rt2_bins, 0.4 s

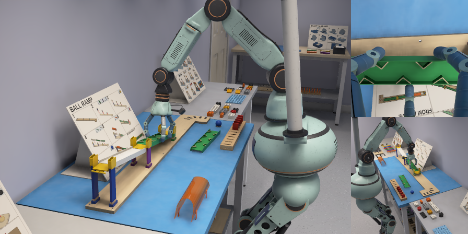R 442 142 73, -1 18 -98, 51 85 15, 89, tips 0 -53 147, 45 26 147, -46 26 147. Base. Camera -109 1710 679, 28 -91 -30, -95 -30 2

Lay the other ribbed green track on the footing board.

0 128 129 166 128 128 128 94 128 128 128 128 128 128 128 128 128 128 128 128
